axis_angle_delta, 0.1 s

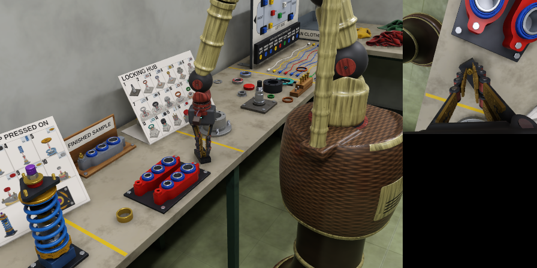R 406 260 43, 0 0 -100, 77 64 0, 13. Base. Camera -576 1043 799, 69 -54 -48, -64 -77 -5

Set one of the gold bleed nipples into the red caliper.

position: 0.0 0.0 0.0; rotation: 0.89 0.46 0.00 0.5; gripper: 0.7
